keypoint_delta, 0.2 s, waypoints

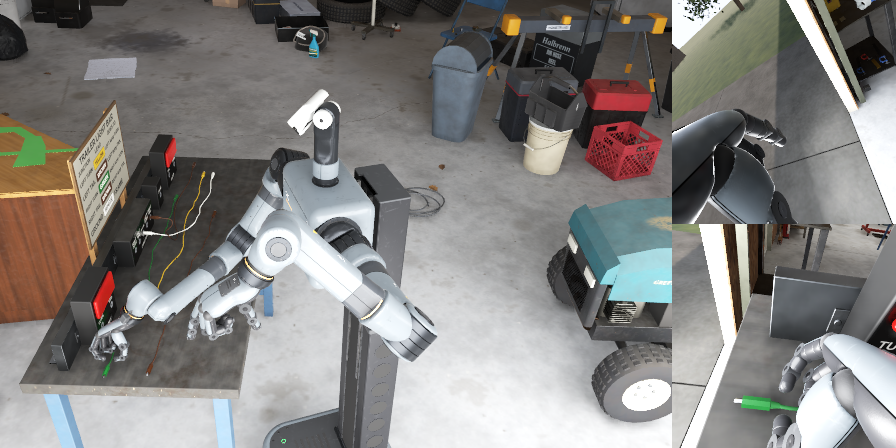R -593 1352 1243, 1 89 -46, -95 15 27, 11, tips 17 27 107, 26 66 109, 6 44 75, -13 40 67. L -179 826 837, 0 100 0, 94 0 34, 71, tips 17 13 122, 29 -105 124, 6 -44 75, -13 -40 67. Base. Camera 2251, 2 57 82, 100 -3 0

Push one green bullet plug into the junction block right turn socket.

R500500501504498499496500501t500500500i500500500m500500500r500500500 L501500500t500500500i500500500m500500500r500500500 B500500500
